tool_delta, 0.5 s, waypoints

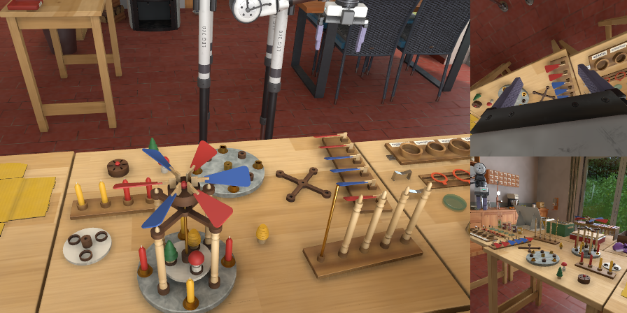R 325 410 1127, 0 100 0, 100 0 -1, 110. Base. Camera 703, 3 59 80, 100 -5 0

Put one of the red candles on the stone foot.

B621426501
